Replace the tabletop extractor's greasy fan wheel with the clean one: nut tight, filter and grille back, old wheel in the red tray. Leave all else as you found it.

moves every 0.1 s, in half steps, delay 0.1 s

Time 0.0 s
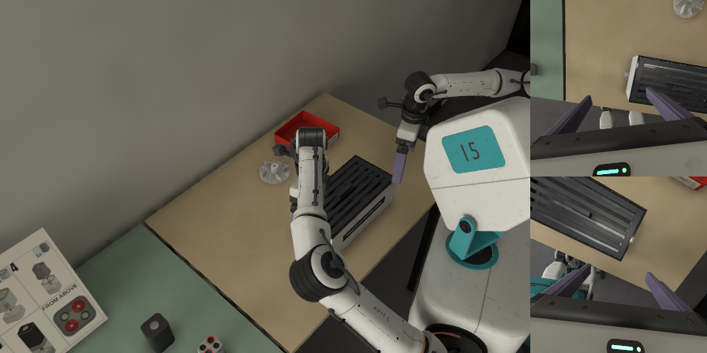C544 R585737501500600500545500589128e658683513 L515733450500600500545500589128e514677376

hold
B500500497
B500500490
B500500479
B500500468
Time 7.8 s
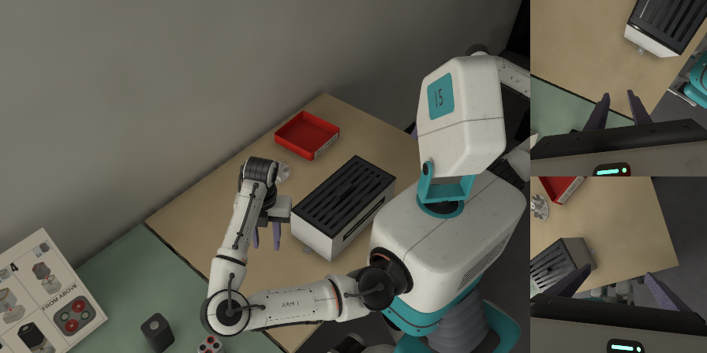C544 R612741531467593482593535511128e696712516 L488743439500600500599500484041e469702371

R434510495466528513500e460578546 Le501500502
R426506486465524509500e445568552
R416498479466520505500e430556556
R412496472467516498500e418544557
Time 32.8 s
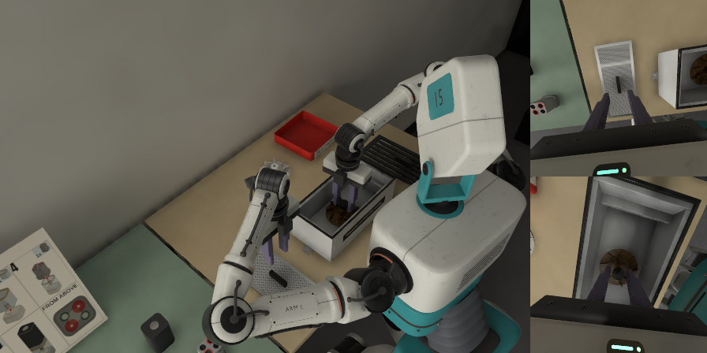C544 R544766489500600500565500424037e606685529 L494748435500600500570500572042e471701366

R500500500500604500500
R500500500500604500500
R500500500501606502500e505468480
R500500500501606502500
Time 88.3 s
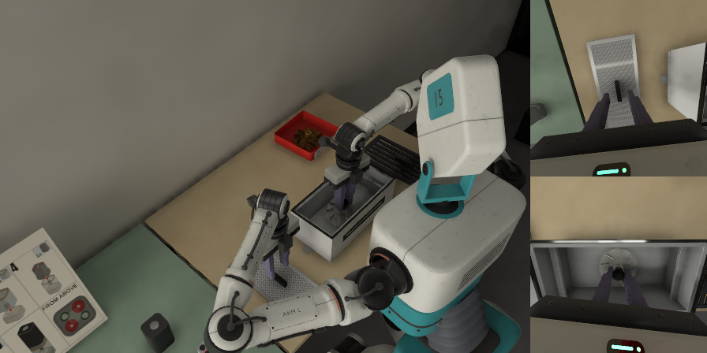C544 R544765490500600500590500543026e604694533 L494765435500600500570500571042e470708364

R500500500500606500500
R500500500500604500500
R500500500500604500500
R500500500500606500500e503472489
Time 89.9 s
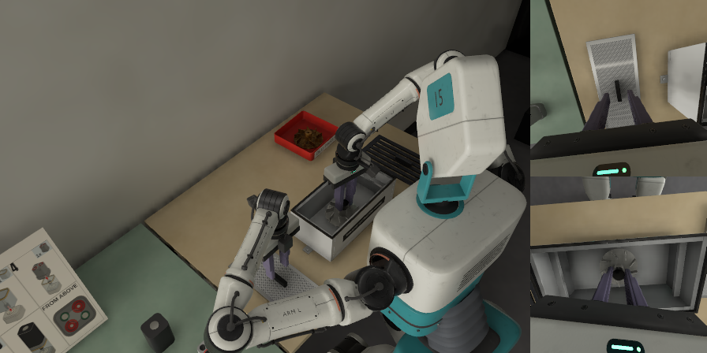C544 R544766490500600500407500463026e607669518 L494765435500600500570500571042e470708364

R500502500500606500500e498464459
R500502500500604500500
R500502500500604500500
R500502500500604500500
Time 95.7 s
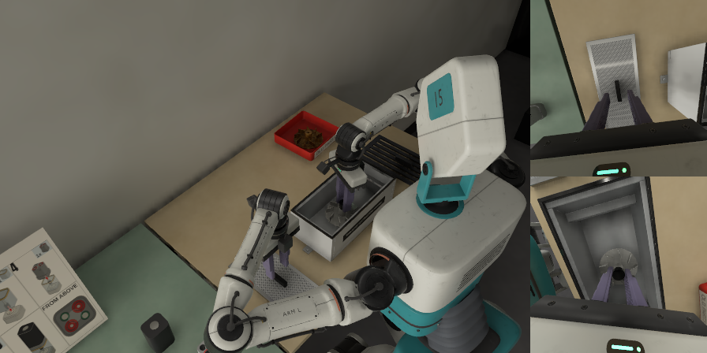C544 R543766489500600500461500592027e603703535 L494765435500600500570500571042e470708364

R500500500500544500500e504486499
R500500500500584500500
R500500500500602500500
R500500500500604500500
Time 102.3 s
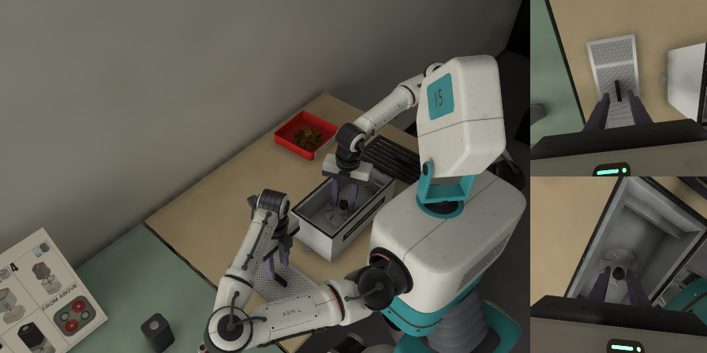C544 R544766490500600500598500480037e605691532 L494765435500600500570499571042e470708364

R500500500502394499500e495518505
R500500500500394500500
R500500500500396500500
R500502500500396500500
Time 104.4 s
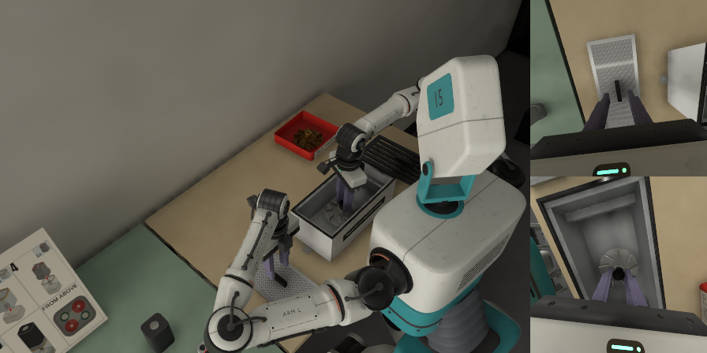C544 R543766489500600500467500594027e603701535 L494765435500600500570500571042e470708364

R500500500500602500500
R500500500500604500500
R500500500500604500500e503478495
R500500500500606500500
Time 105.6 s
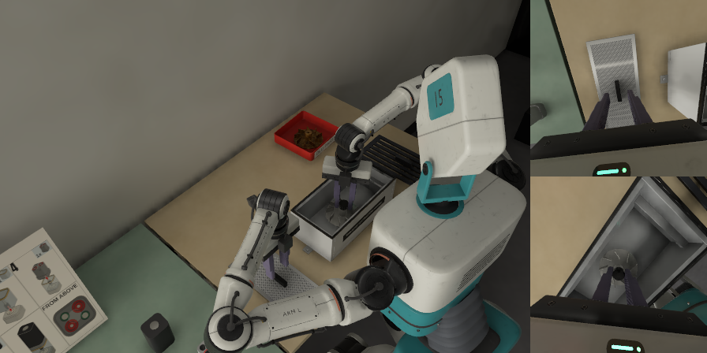C544 R544766490501600500590500456027e605687531 L494765435500600500570500571042e470708364

R500500500500606500500
R500500500500606500500e504470484
R500500500500604500500
R500500500500604500500 L500504500
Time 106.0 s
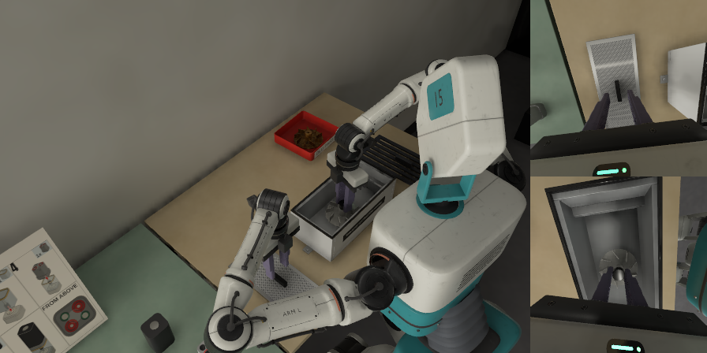C544 R544766490500600500530500405027e606682528 L494765435500600500570500571042e470708364

R500500500500606500500 L500518500
R500500500500606500500e502466477 L499534498
R500500500500604500500 L498544499
R500500500500604500500 L498544501
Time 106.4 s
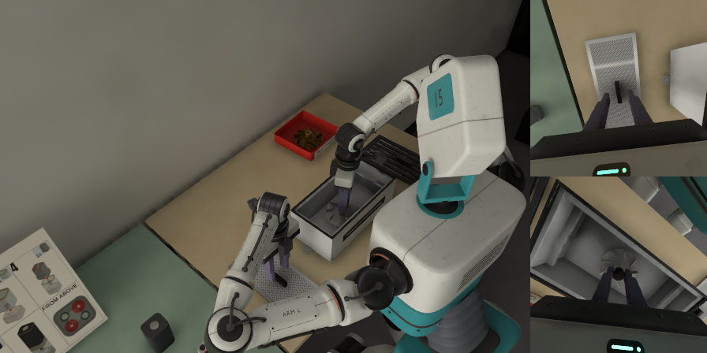C544 R544766490500600500452500412027e607675523 L493770435500600500570500571042e470710364

R500500500500606500500 L501534502
R500500500500606500500 L500522500501500502460
R500500500500604500500e499464463 L500512500501500502460
R500500500500604500500 L500504500500500500460
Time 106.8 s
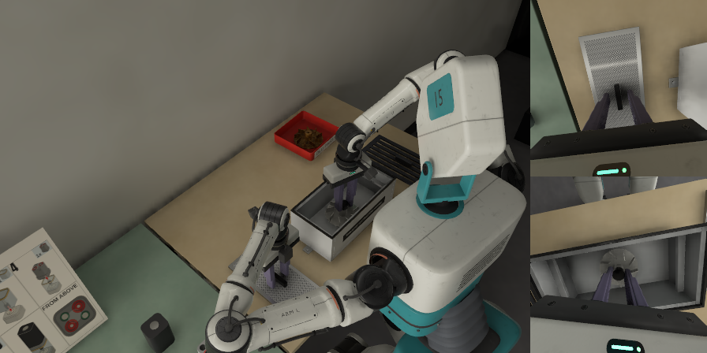C544 R544766490500600499404500473027e607668517 L493777435500600500570500571042e470712364

R500500500500604500500
R500500500500604500500 L500498500500500500477
R500500500500606500500
R500500500500606500500
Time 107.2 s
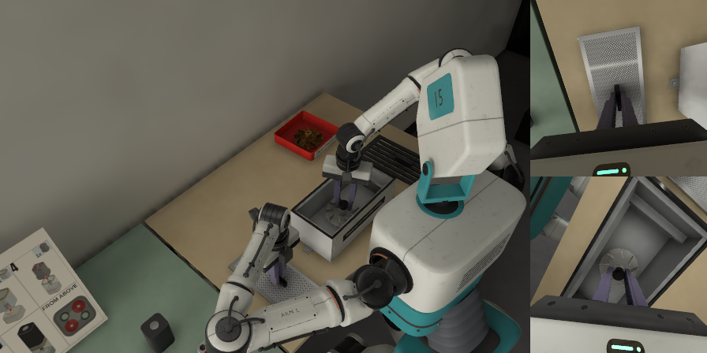C544 R544766490499600500413500550027e606661507 L493777435500600500570500571011e470712364

R500500500500606500500
R500500500499598498500e490472439
R500496500500562500500
R500494500
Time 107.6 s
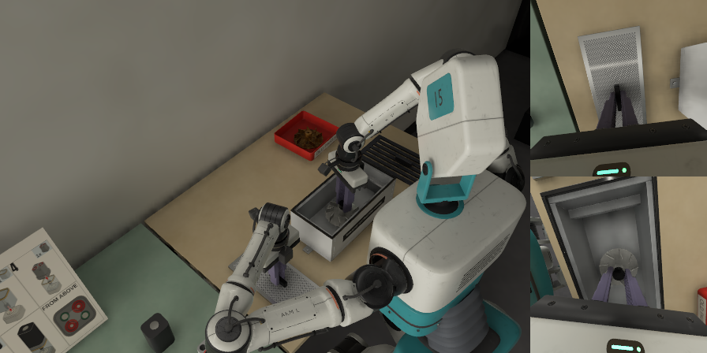C544 R543766490500600499468501595028e605655497 L493777435500600500570500571011e470712364

R500492500500506500500
hold
hold
hold
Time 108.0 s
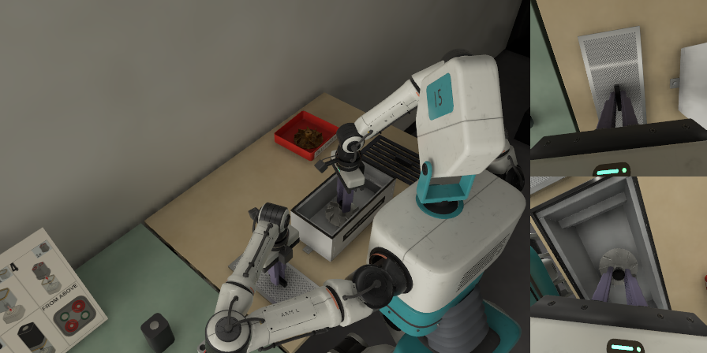C544 R543766490500600500472500596027e605655496 L493777435500600500570500571011e470712364

hold
R500492500500502500511
hold
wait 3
L500500500
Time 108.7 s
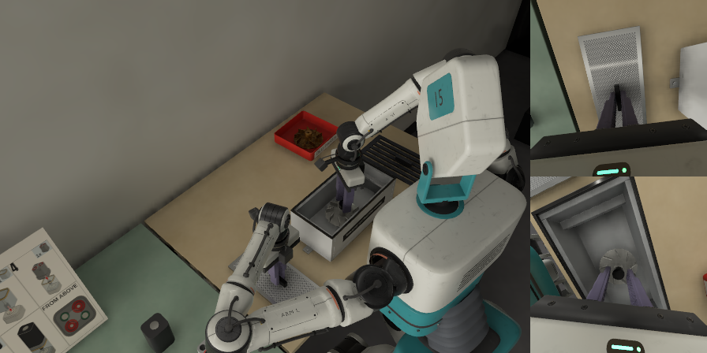C544 R543765490500600500473500596038e605655496 L493777435500600500570500571011e470712364

R502490499
R502468499500498500500
R500448500500488500504 L500488500
R500438500500474500500 L500470500
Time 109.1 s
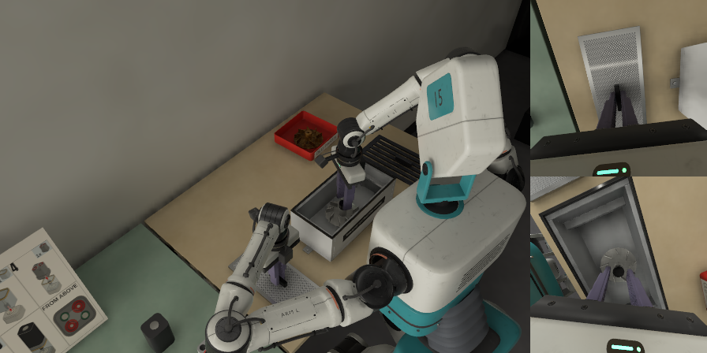C544 R543759490500600500469500595038e608653496 L493776435500600500570500571011e470712364

R505438503500466500500 L501446502e501480504
R510442508500464500500 L501420502e502468508
R522452519500464500500 L503410503500506500500
R533466533500464500500 L508420506500516500500
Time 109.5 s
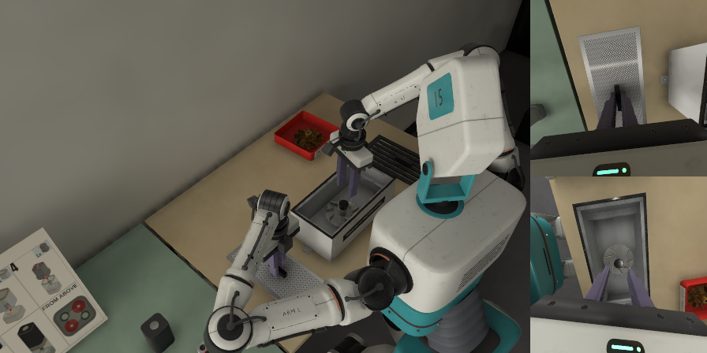C544 R546746492499600500445500584042e616652500 L494761436500600501572500570011e470706365

R542480543500462500500 L514432515498526501500
R545490546499462498500e551520553 L520440522498532501500
R547494545499464498500e551528559 L527448530500536500500
R547496545502464499500e552532555 L533456539500538500500
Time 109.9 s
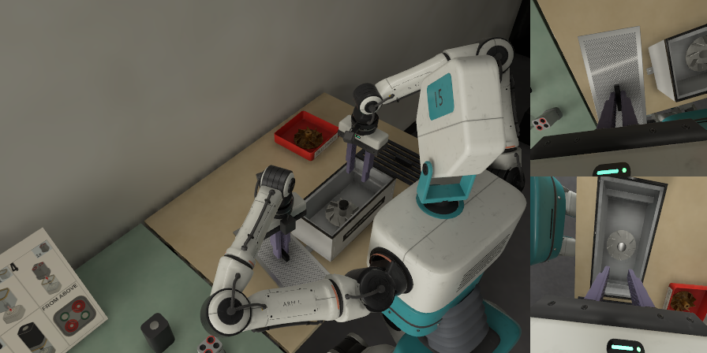C544 R556743501500600499424500565042e628656511 L498747440500600500586500551011e470699373

R547498545502464499500e552538555 L540466543500538500500
R548500547499464498500e552540548 L543478547500536500500
R548500547499462498500 L544488550502536499500
R547500545502462499500 L546494550502538499500
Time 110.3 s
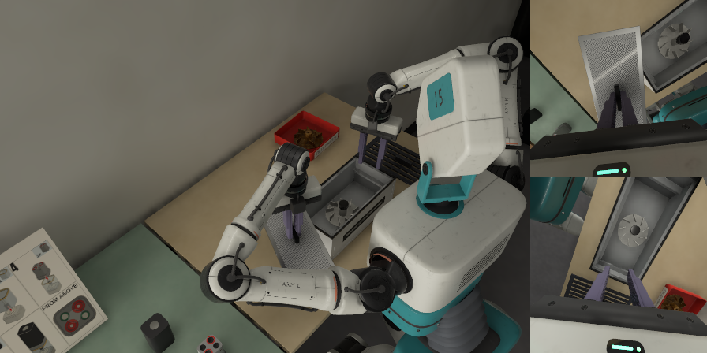C544 R566743512500600499408500540042e640665522 L507742450499600500597501525011e470691387

R547500545502464499500 L546496550500538500500e509474566
R547502545500464500500 L546498550499536498500e513476567
R547502545500464500500 L547498552501536498500
R547500545501462498500 L546498550502536499500
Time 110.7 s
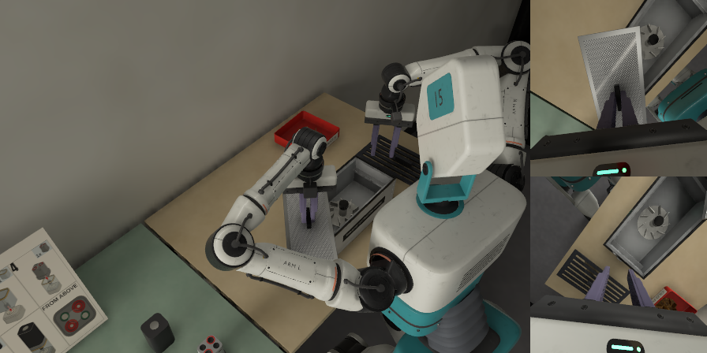C544 R577743522499600499401499513042e652672526 L518742461500600500600500496011e473686403

R547498545501462498500 L546498550500538500500
R547500545500464500500 L544498550500538500500
R547504545500464500500 L544498550502536499500
R545510546502462499500 L546498550502536499500e528492561
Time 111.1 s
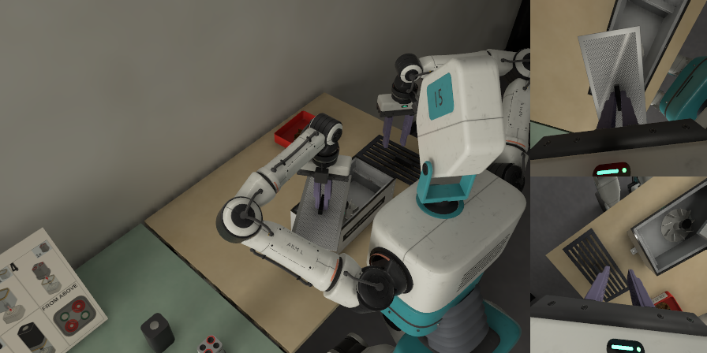C544 R587743532499600499401499485042e663680529 L528741472500600500595500468011e477685418

R543518545502462499500 L546500550502538499500e532492560
R542528541501464498500 L546502550500538500500e532498560
R536538536499464498500 L544508550500536500500e534506559
R530548529500462500500 L544514548502536499500e533510555
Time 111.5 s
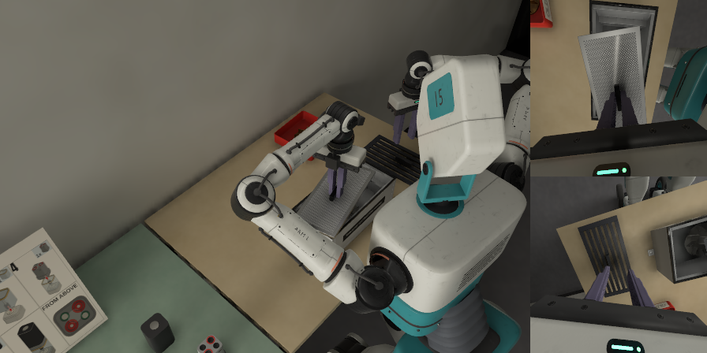C544 R596749541500600499410500457042e670689530 L538742484500600499581500442011e485685432

R522556521502462499500 L537520540502530499500e526512543
R516560512502462499500 L523524525502518499500
R508556508500468500500 L509520512
R503544505500476500500 L503510503
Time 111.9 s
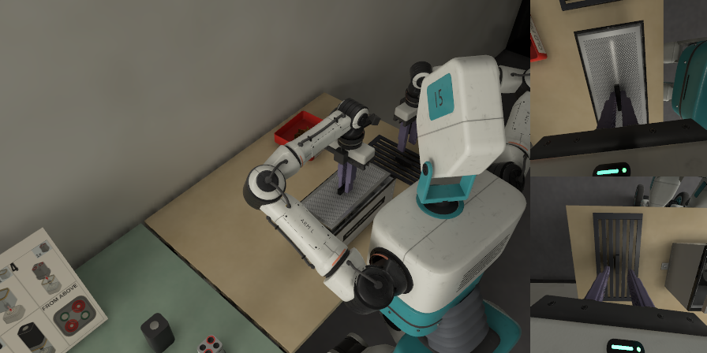C544 R600762544500600500425500434042e674696531 L544747490500600500571500430011e489687439

R501528502500484500500
R500512500
hold
hold
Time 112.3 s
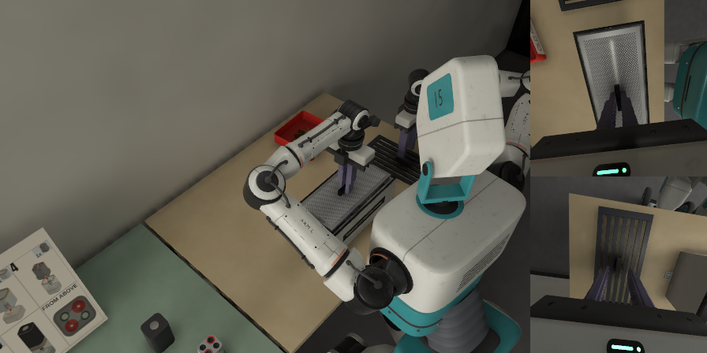C544 R600765545500600499430500429042e674698531 L544748490500600500572500430011e489688439

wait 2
R502518499501498502500 L498506501
R502536499 L498516501
R500546500 L500520500500502500500
R499546498502500499500e498526509 L500520500
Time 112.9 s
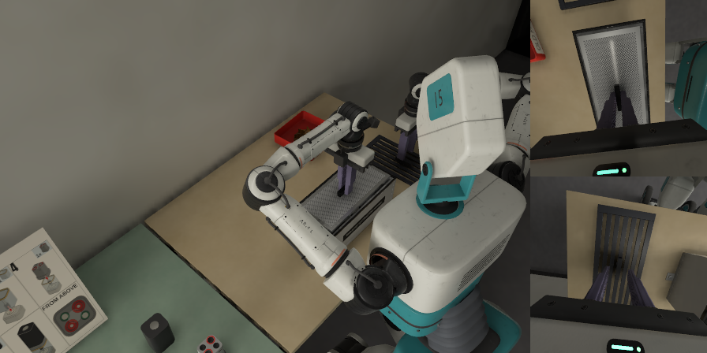C544 R600771544500600500430499428042e674700532 L544750490500600500572500430011e488689439

R502536499 L499520498
R500522500500500500460 L500520500
R500510500500500500460 L500518500
R500502500500500500460 L500518500
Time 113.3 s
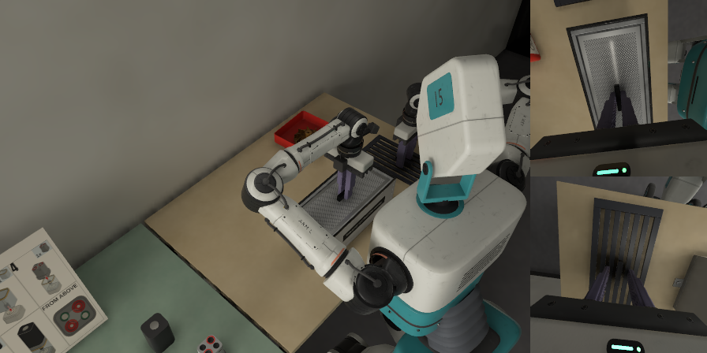C544 R600777544500600500430500428042e674703533 L544755490500600500571500430011e487691439

L500518500
R500500500500500500477 L500516500
L500510500
hold
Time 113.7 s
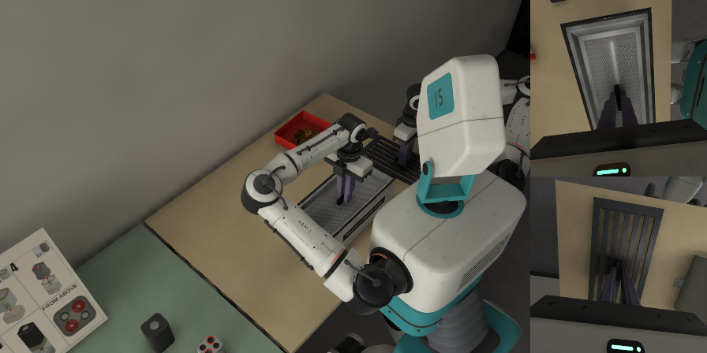C544 R600778544500600500430500428012e674703533 L544758490500600500571500430011e487693440

hold
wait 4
R500480500 L500502500500500500531
R500458500
R498428501
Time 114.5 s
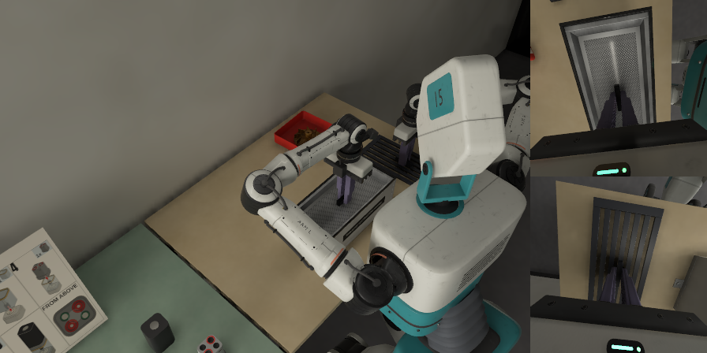C544 R600775544500600500430500428012e675703533 L544759490500600500571500430011e487693440

R498406499500498500500
R493406496500490500500
R489420488500478500500
R481432482500470500500
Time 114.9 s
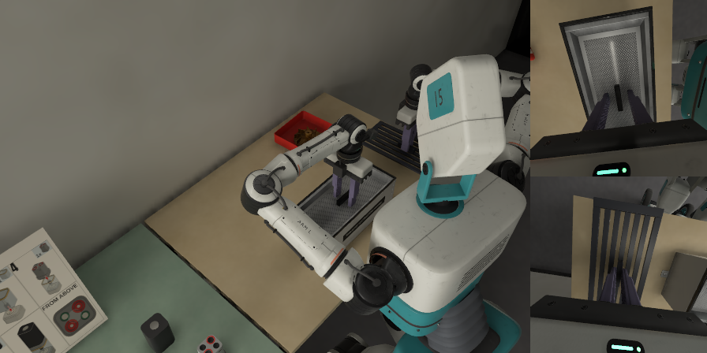C544 R599757544500600500435500424012e673697532 L544759490500600500571500430042e487693440

R473440474501466502500 L499494498
R464452466502464501500 L499474498
R458462459502462499500e461462502 L498450501
R454474452500462500500e455466503 L498434499
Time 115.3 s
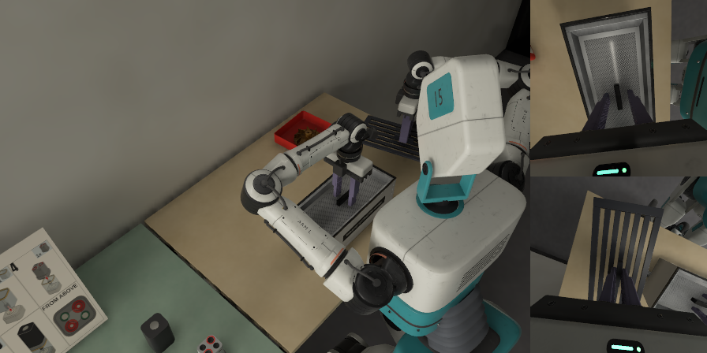C544 R593745537500600501457500410012e666690533 L544755490500600500571500430042e488691439

R450484451498464501500e455472503 L493428489500500500528
R450492451498464501500e452474504 L475438467
R450494451500464500500e449476503 L456452443
R449494449500464500500e447480504 L441470425e455492423
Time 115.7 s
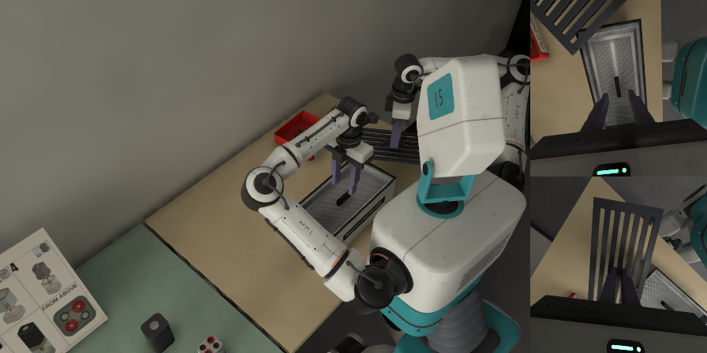C544 R582742527500600500485500401012e655684534 L540741485500600500571500430068e484685431

R450496451500464500500e447482502 L434484416e450502412
R450496451501462502500e444482500 L433494412e451514407
R449496449501462502500e443484496 L433498412e456522404
R450496451500464500500e441484495 L431500413e463526400
